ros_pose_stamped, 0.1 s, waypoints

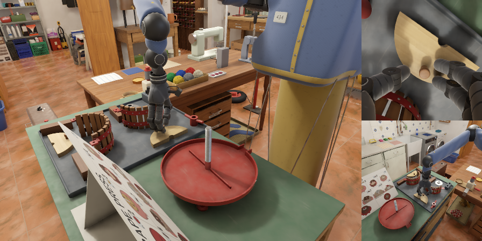R 706 -144 50, 0 1 -100, 84 54 1, 36, tips 0 -30 176, 15 28 178, -15 28 178. Base. Camera 1109 562 520, -50 -72 -49, -81 59 -4
pose: {position: {x: 0.7060, y: -0.1441, z: 0.0501}, orientation: {x: -0.481, y: -0.877, z: -0.004, w: 0.000}}
gripper: {position: 0.0358}
thumb: {thumb_x: 0.0000, thumb_y: -0.0300, thumb_z: 0.1763}
index: {index_x: 0.0152, index_y: 0.0283, index_z: 0.1781}
middle: {middle_x: -0.0152, middle_y: 0.0283, middle_z: 0.1781}
base: {forward: 0.0000, left: 0.0000, turn_left: 0.000}

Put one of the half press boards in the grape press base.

pose: {position: {x: 0.7059, y: -0.1441, z: 0.0481}, orientation: {x: -0.480, y: -0.877, z: -0.001, w: 0.002}}
gripper: {position: 0.0357}
thumb: {thumb_x: 0.0000, thumb_y: -0.0308, thumb_z: 0.1763}
index: {index_x: 0.0152, index_y: 0.0280, index_z: 0.1776}
middle: {middle_x: -0.0152, middle_y: 0.0280, middle_z: 0.1776}
base: {forward: -0.0001, left: 0.0007, turn_left: 0.000}
